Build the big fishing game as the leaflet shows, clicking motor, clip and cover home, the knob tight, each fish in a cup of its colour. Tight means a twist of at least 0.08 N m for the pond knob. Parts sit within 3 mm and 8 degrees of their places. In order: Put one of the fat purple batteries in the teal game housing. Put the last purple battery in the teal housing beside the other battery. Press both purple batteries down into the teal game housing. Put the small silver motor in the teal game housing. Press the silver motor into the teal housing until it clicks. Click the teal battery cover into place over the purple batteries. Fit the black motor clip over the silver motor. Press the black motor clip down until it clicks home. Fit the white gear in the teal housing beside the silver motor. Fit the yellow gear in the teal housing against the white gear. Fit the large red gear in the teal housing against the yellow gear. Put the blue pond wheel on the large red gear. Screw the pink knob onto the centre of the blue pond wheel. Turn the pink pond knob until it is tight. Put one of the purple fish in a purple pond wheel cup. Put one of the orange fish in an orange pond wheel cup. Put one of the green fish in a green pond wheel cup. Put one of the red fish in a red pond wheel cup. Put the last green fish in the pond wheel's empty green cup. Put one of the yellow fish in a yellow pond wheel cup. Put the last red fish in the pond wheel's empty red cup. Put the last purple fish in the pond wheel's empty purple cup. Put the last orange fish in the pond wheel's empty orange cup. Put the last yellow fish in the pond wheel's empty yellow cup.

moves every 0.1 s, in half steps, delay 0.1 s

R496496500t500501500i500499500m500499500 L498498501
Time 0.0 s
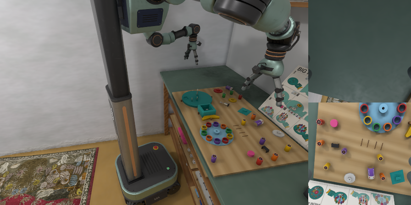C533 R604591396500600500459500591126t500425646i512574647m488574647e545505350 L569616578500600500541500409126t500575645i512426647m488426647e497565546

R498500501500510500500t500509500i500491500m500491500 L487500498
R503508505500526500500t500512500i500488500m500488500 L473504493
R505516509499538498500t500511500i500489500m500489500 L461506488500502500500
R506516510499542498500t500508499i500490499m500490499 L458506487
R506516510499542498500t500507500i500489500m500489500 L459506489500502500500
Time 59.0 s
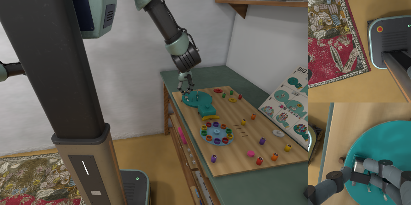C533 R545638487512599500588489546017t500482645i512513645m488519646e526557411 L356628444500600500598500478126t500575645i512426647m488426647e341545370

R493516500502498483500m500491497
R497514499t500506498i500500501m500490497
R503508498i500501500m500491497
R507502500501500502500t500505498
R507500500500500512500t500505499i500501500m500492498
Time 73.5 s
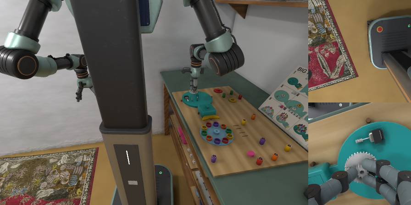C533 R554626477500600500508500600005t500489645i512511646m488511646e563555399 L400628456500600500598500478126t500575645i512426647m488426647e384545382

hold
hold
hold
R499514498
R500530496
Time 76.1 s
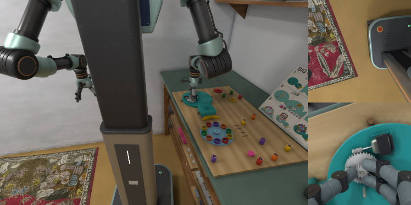C533 R554642476500600500508500600006t500488645i512511646m488511646e554559401 L400628456500600500598500478126t500575645i512426647m488426647e384545382

Rt500496500i500504500m500503500
Rt500496500i500505500m500504500
Rt500496500m500504500
Rt500496500i500504500m500504500
hold
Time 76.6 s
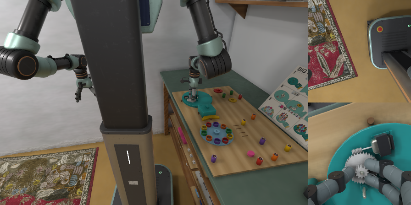C533 R554642476500600500508500600014t500484645i512515646m488515645e554559401 L400628456500600500598500478126t500575645i512426647m488426647e384545382

R500492500
R500454500i500502501
R507414500t500498501i500502501m500502501
R539416500500498500500
R576446500500496500500m500502501
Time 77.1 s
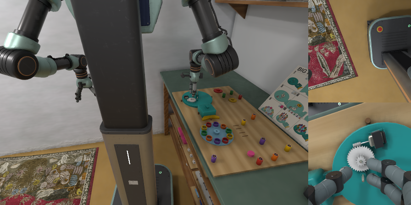C533 R557629476500600500508500600020t500481645i512518646m488517646e565554399 L399628456500600500598500478126t500575645i512426647m488426647e384545382

R603480503500496500500i500501500
R610502503498496501500
R611514505500496500500
R607518505500496500500
R606520503500496500500
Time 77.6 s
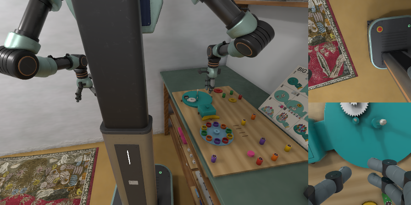C533 R585629477500600500504500600021t500480646i512519646m488518647e588537405 L400627456500600500598500478126t500575645i512426647m488426647e384545382

R606522503500496500500
R607524501502494499500
R608524502
R593522501501496497500
R573518502499496498500
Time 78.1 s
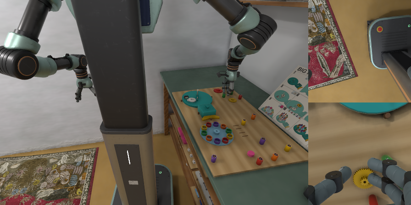C533 R613636478499600500500500600021t500480646i512519646m488518647e591536413 L400627456500600500598500478126t500575645i512426647m488426647e384545382

R548512500
R528506500
R511502498
hold
hold
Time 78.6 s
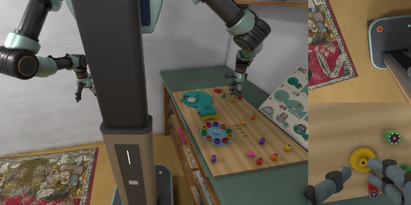C533 R620638478500600500499500600021t500480646i512519646m488518647e590538417 L400628456500600500598500478126t500575645i512426647m488426647e384545382

hold
hold
hold
R498496501
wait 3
R502520503t500505500i500495500m500495500
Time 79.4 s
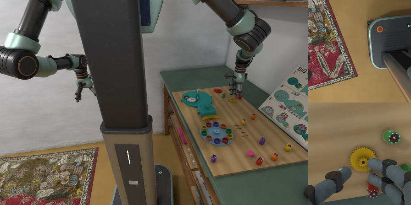C533 R620638478500600500499500600021t500480646i512519646m488518647e590538417 L400627456500600500598500478126t500575645i512426647m488426647e384545382

R503542505
R500544504t500505500m500495500
R498532501502500499500t500503499m500498499
R497522499t500506498i500496499m500496499
R496516498t500505500i500495500m500495500
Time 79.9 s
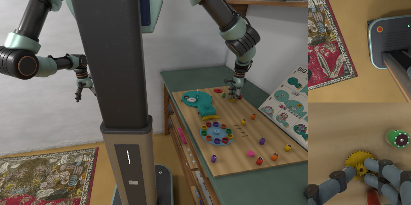C533 R621647479500600500499500600010t500486645i512514646m488513646e585544422 L400628456500600500598500478126t500575645i512426647m488426647e384545382

R497508499t500503501m500496501
Rt500497501i500502501m500500501
Rt500501499i500499499m500499499
Rt500504498i500497498m500498498
Ri500498499
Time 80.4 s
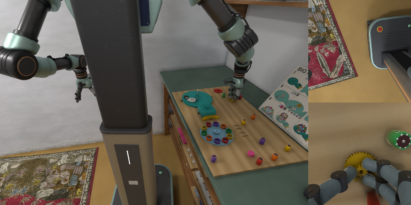C533 R621647479500600500499500600006t500488645i512512646m488510646e584545423 L400628456500600500598500478126t500575645i512426647m488426647e384545382

Ri500497499
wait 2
R497504499
R500486500
R493464500500496500500
R465444499500470500500
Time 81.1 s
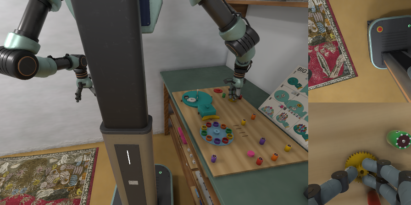C533 R621645479500600500499500600005t500489645i512511646m488510646e585545422 L400628456500600500598500478126t500575645i512426647m488426647e384545382

R431440496500444500500
R409446495500430500500
R404454493499428503500
R406462497499428503500
R404462498500428500500
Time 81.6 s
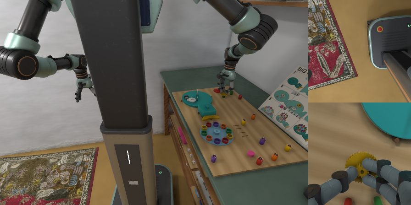C533 R599631478500600500443500582005t500489645i512512646m488511646e591534409 L400627456500600500598500478126t500575645i512426647m488426647e384545382

R406462497500428500500
R404462498498428501500
R401470497498430501500
R401478497499432503500
R417492497501440502500
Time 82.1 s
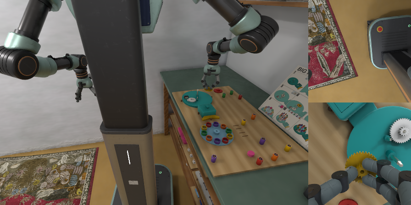C533 R574623477500600500405500531005t500489645i512512646m488511646e586538403 L400627456500600500598500478126t500575645i512426647m488426647e384545382

R434506499500452500500
R455510498498466501500
R470508501498478501500
R486504499500488500500
hold
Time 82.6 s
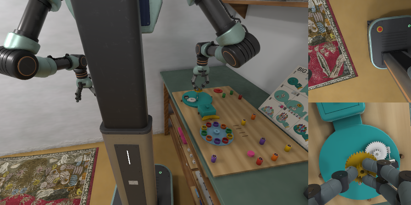C533 R563625477500600500400500503005t500489645i512512646m488511646e574548401 L400628456500600500598500478126t500575645i512426647m488426647e384545382

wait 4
R500500500
hold
R500500500
hold
hold
R499516498
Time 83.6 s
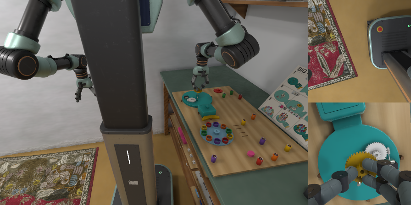C533 R563625477500600500400500503005t500489645i512512646m488511646e574548401 L400628456500600500598500478126t500575645i512426647m488426647e384545382

R499532498
R498540501
R498538501
R500528500
R500518500
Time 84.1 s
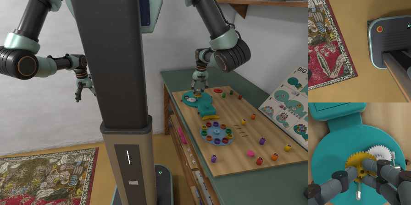C533 R563634477499600500400499503005t500489645i512512646m488511646e569552401 L400628456500600500598500478126t500575645i512426647m488426647e384545382

R500514500
R500514500
R500508500
hold
hold
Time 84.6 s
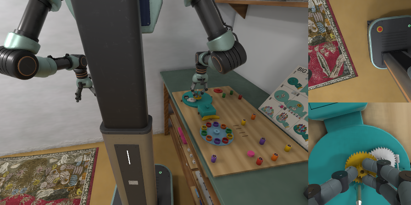C533 R563637477500600500400500503005t500489645i512511646m488511646e566554401 L400628456500600500598500478126t500575645i512426647m488426647e384545382

R499510498
R499520498t500503499i500498499
R498518501t500501500i500499500m500499500
R500508500t500499500i500501500m500501500
Rt500498500i500502500m500502500
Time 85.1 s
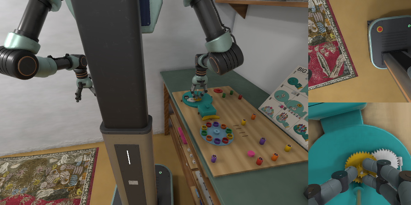C533 R563640477500600500400500503006t500488645i512512646m488511646e564556402 L400628456500600500598500478126t500575645i512426647m488426647e384545382

R499500498t500497500i500504500m500504500
Rt500496500i500504500m500504500
Ri500504500
R500500500t500497500
Ri500501500
R500496500
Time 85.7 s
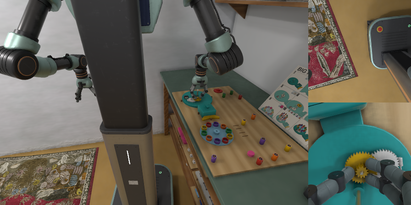C533 R563640477500600500400500503014t500484645i512516646m488515646e564556402 L400628456500600500598500478126t500575645i512426647m488426647e384545382

R500472500
R500446500t500499500m500501500
R500432500
R504432502t500494501i500505501m500506501
R529448522t500493501i500506501m500507501
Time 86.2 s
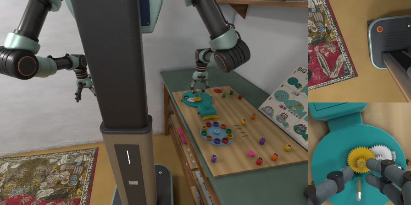C533 R563629477500600500400500503017t500483645i512516646m488516646e572550401 L400628456500600500598500478126t500575645i512426647m488426647e384545382

R557468543i500506501
R573492557
R576510560
R574522559i500501500
R572526556
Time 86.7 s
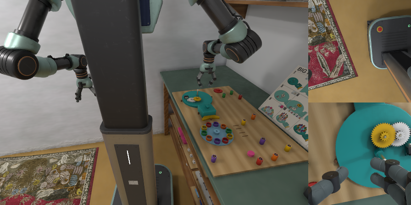C533 R579626489499600500400499503029t500476646i512523647m488522647e580548414 L400627456500600500598500478126t500575645i512426647m488426647e384545382

R571528554
R571528554
R571528554
R568528553
R562524547
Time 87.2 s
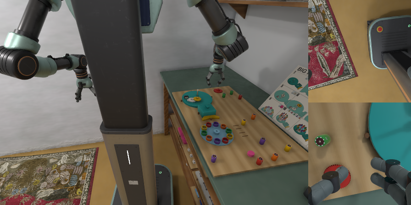C533 R598634503499600500400499503030t500476646i512523647m488522647e577551433 L400628456500600500598500478126t500575645i512426647m488426647e384545382

R549518536
R535512524
R521506516
R508502507
hold
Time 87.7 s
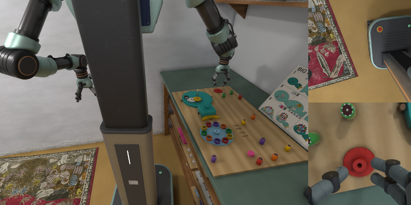C533 R608638511499600500400499503030t500476646i512523647m488522647e576550445 L400628456500600500598500478126t500575645i512426647m488426647e384545382

hold
hold
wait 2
R499496498
hold
hold
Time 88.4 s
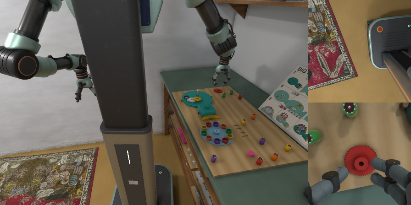C533 R608638511500600500400500503030t500476646i512523647m488522647e576551445 L400628456500600500598500478126t500575645i512426647m488426647e384545382

hold
R499520503t500502500i500499500m500499500
R500542504t500505499i500496499m500496499
R498544504t500504500i500496500m500496500
R497532502t500502499i500498499m500498499
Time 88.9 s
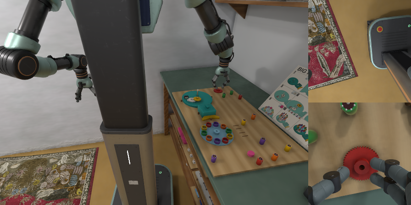C533 R609644512499600500400499503024t500479645i512520646m488520646e573551451 L400628456500600500598500478126t500575645i512426647m488426647e384545382

R498522501t500505498i500496499m500496499
R499514498t500505500i500495500m500496500
Rt500503501i500497501
Rt500499501i500497501
R500508496i500501500m500501500
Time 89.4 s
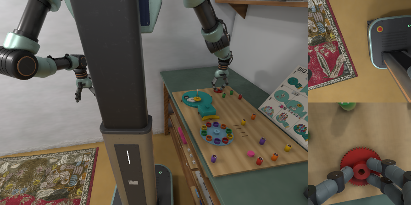C533 R608647513500600500400500503017t500483645i512517646m488516646e572550454 L399628456500600500598500478126t500575645i512426647m488426647e384545382

Rt500503499i500498499m500498499
Rt500506498i500497499m500497499
R500504496
R500500496i500496499
R500498496
R500496496
R500482496
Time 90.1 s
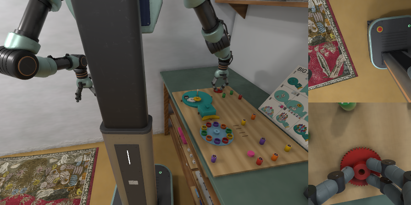C533 R608647512500600500400500503015t500484644i512517646m488516646e572551453 L400628456500600500598500478126t500575645i512426647m488426647e384545382

R495464496
R475456485
R450458469
R433456456500502500500
R421450451
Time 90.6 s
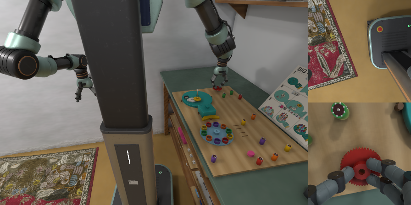C533 R602639508500600500400500503015t500484644i512517646m488516646e575553436 L400628456500600500598500478126t500575645i512426647m488426647e384545382

R414448448500502500500
R414450448
R414450448
R418452450499502503500
R422466453
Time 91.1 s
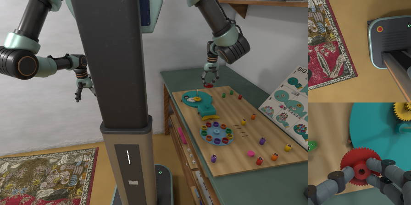C533 R580626495501600500400501504015t500484644i512517646m488516646e578550416 L400628456500600500598500478126t500575645i512426647m488426647e384545382

R427492454
R439510463500502500500
R459512477
R478506490
R493502495498500501500
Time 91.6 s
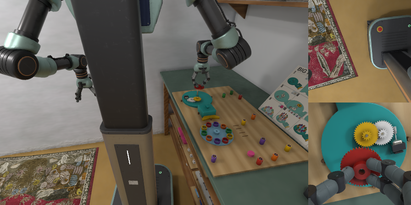C533 R565624486501600501400501506015t500484644i512517646m488516646e571553408 L400628456500600500598500478126t500575645i512426647m488426647e384545382

hold
R500500500
hold
R498502501
R498506501
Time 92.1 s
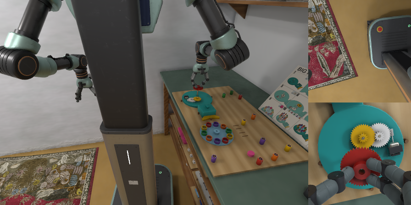C533 R565625486500600500400500506015t500484644i512517646m488516646e571553408 L400628456500600500598500478126t500575645i512426647m488426647e384545382

R499510503
R499512503
R498512501
R500514500
R500514500
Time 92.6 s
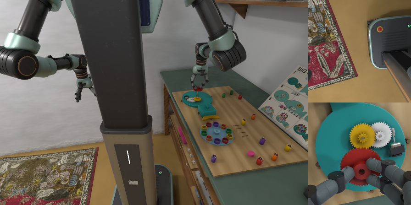C533 R565628486500600500400500506015t500484644i512517646m488516646e569555409 L400628456500600500598500478126t500575645i512426647m488426647e384545382

R500512500
R499510498
hold
hold
hold
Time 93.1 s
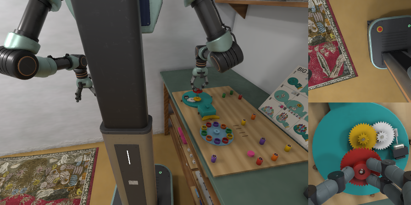C533 R565631486500600500400500506015t500484644i512517646m488516646e567556409 L400628456500600500598500478126t500575645i512426647m488426647e384545382

R500512500
R500524500
R499530498
R497528499t500503499
R500522500t500501500i500499500m500499500
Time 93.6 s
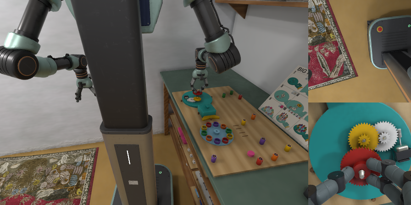C533 R565636486500600500400500506015t500484644i512517646m488516646e564558410 L400628456500600500598500478126t500575645i512426647m488426647e384545382

R500510500t500499500i500501500m500501500
R500502500t500498500i500502500m500502500
Rt500497500i500503500m500503500
hold
Ri500502500
Ri500502500m500502500
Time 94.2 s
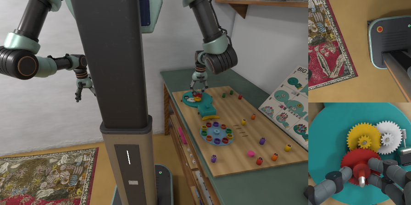C533 R565638486500600500400500506022t500481645i512520646m488519646e563558410 L400628456500600500598500478126t500575645i512426647m488426647e384545382

Rm500502500
Ri500501500
R500502500m500501500
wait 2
R500454500
R505414497t500495500i500504501m500504501
R533430485t500494501m500505501
R557474471
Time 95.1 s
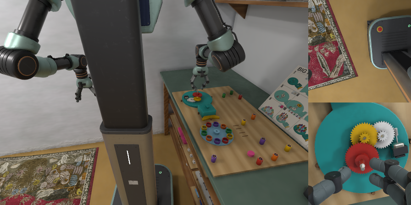C533 R567627485501600500400501506028t500477645i512523646m488522646e573552408 L400628456500600500598500478126t500575645i512426647m488426647e384545382

R547496477i500502500
R518498492501500502500t500498500
R502498499m500501500
hold
hold
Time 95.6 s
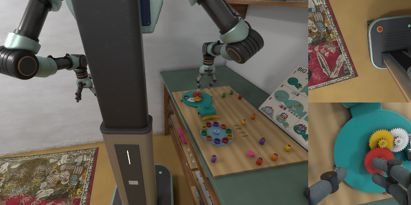C533 R574626482500600500400500506034t500474645i512525647m488525647e580546406 L400628456500600500598500478126t500575645i512426647m488426647e384545382

B497502492
B493505479
R499498498 B487509463
B483512450
B479515439
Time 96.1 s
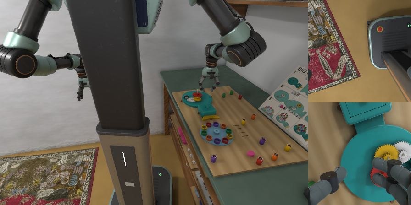C533 R577626468500600500401500516034t500474645i512525647m488525647e575546391 L401628459500600500595500469126t500575645i512426647m488426647e378545386

B477517431
B475518426
B475519424
B476518428
B479517434
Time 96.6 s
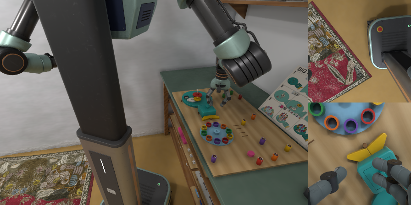C533 R576626426500600500409500540034t500474645i512525647m488525647e555546353 L404627462500600500584500445126t500575645i512426647m488426647e363545399

B482514443
B485511454
B490507469
B495503485
hold
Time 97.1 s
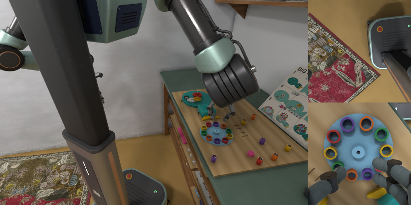C533 R571626404500600501415500553034t500474645i512525647m488525647e540546334 L406628465500600500575500434126t500575645i512426647m488426647e357545408

hold
hold
hold
hold
R498520497
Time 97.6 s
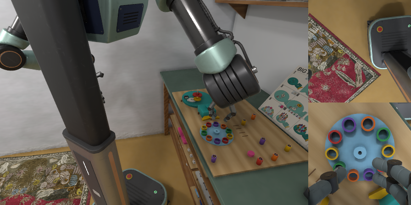C533 R572626404500600500415500553034t500474645i512525647m488525647e541546335 L407628465500600500575500434126t500575645i512426647m488426647e357545407

R500542496
R499548498
R500542500
R499530498
R499518498
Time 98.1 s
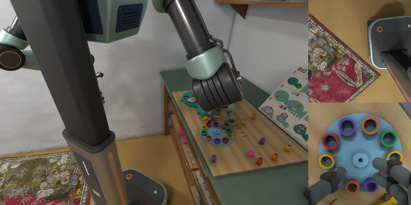C533 R572636404500600500415500553034t500474645i512525647m488525647e535551338 L406628465500600500575500434126t500575645i512426647m488426647e357545407

R499508498
hold
R500500500500502500500
R500498500
hold
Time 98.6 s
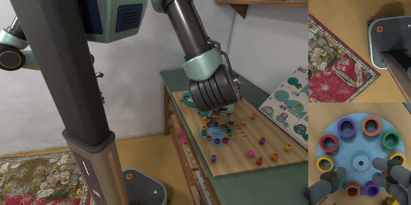C533 R572638404500600500416500554034t500474645i512525647m488525647e534552339 L406628465500600500575500434126t500575645i512426647m488426647e357545407

hold
hold
R499522503
R500542504
R498544504
R498528501t500504500i500496500m500496500
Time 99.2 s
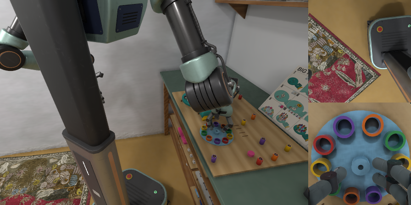C533 R572644404500600500416499554034t500474645i512525647m488525647e531556343 L406628465500600500575500434126t500575645i512426647m488426647e357545407

R497518499t500511500i500489500m500489500
R500508500t500505499i500496499m500496499
Rt500502500i500498500m500497500
R500500500t500501500i500499500m500498500
Rt500509497i500493498m500492498
Rt500516494i500487496m500487496
Rt500520492i500485495m500484494
